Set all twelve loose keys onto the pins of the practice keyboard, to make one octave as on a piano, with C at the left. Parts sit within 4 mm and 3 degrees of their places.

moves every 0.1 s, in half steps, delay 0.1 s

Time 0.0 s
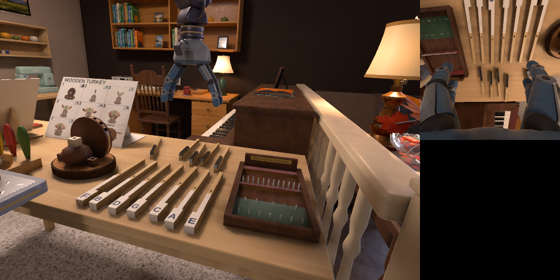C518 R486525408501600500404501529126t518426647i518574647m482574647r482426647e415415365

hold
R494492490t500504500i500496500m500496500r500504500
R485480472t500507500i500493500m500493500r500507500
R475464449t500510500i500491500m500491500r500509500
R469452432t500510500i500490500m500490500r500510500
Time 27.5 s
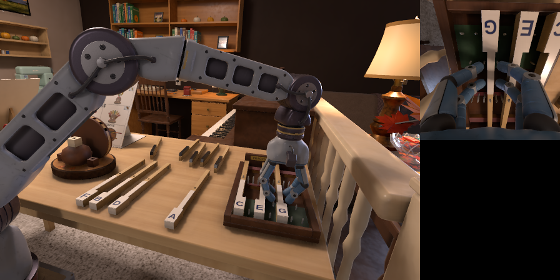C518 R544578376500600500402500520022t518482647i518520647m482518646r482483647e451504359

Ri500500501
hold
R498496501t500498500i500503500m500505501r500497500
R497474502t500494500i500507500m500510500r500494500
R489450502m500511500r500494500
R461438505i500503500m500506500
R426444511500502500500i500499500m500499500
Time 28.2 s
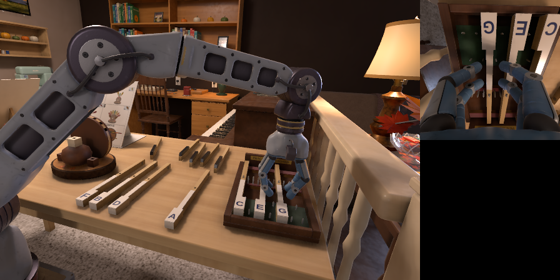C518 R543573376500600500402500520032t518478647i518525647m482526647r482478647e450503359

R401462515500504500500i500497500m500496500
R389484515500504500500
R383496516500504500500
R383498516
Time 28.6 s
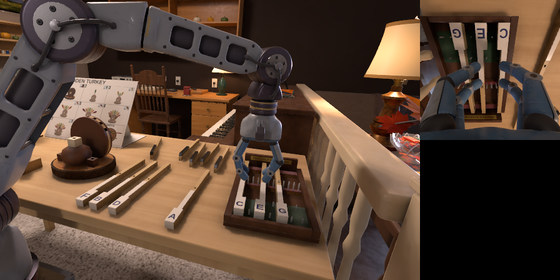C518 R525565379501600500402501522032t518476647i518524647m482524647r482477647e433489358

R383500516499504503500
R383500516499504503500
R383500516501506502500
R385500515
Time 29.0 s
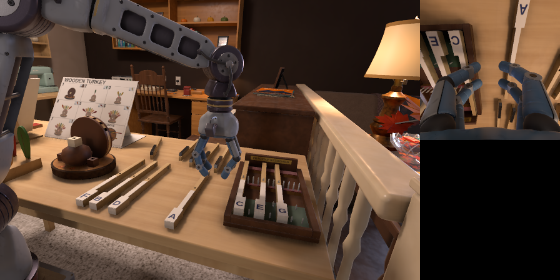C518 R500565382500600500403500525031t518477647i518523647m482524647r482476647e412480356

R385500515501504502500
R383500516499504503500
R384498518498504501500
R386500517498504501500
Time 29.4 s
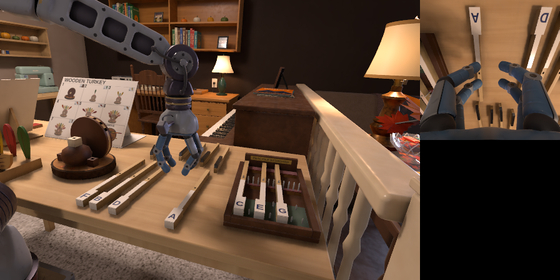C518 R476565385500600500404500528031t518476647i518523647m482524647r482476647e392475352

R385500515501504502500
R385506515501504502500
R392520516501504502500
R405536514
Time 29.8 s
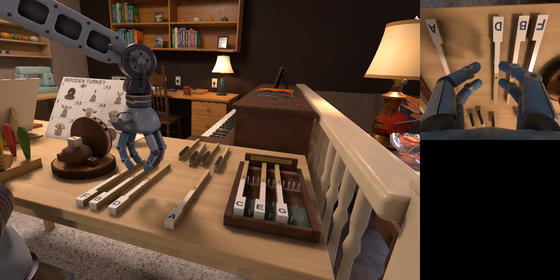C518 R452565389501600500405501531031t518476647i518523647m482524647r482476647e373474344

R437546509
R467546504
R489530502
hold
